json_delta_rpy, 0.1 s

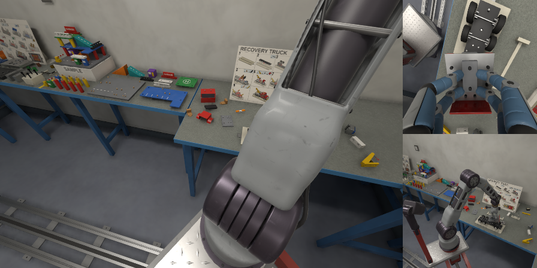R 339 -494 924, -1 0 -100, 78 -63 -1, 21, tips 18 -18 146, 18 19 146, -18 19 146, -18 -19 146. Base. Camera 259 133 1400, 48 -48 -73, -71 -70 0

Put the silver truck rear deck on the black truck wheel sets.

{"arm": {"position": {"x": 18.6, "y": 12.7, "z": -1.7}, "rotation": {"roll": -0.1, "pitch": -0.5, "yaw": -4.2}, "grip": 0.05}}
